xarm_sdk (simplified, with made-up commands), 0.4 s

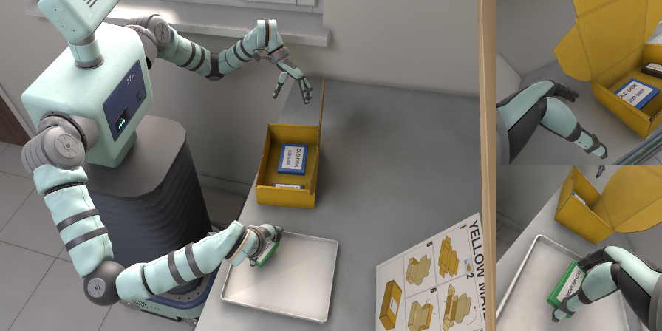R 517 -199 33, 0 0 -100, 37 93 0, 74, tips 13 -8 104, 18 79 107, 3 78 105. L 469 270 114, -2 -42 -91, -100 5 0, 81, tips 13 10 103, 18 -89 104, 4 -90 105. Base. Camera 715 -677 952, -26 60 -76, 95 30 -9
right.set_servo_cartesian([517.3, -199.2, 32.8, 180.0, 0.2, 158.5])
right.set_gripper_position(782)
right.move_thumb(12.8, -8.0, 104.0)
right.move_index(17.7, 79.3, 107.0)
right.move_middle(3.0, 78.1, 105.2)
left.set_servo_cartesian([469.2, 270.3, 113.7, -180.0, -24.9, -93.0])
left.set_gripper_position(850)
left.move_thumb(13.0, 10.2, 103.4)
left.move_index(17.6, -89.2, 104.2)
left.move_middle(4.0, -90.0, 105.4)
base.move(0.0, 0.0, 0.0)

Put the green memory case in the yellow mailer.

right.set_servo_cartesian([516.5, -183.0, 88.4, 180.2, 0.2, 146.8])
right.set_gripper_position(624)
right.move_thumb(12.5, 7.4, 106.8)
right.move_index(17.7, 73.3, 107.6)
right.move_middle(3.3, 67.3, 104.3)
left.set_servo_cartesian([468.9, 270.5, 114.0, -179.9, -24.9, -93.0])
left.move_thumb(12.3, 9.8, 103.6)
left.move_index(17.5, -89.2, 104.3)
left.move_middle(4.0, -89.9, 105.4)
base.move(0.0, -0.1, 0.0)
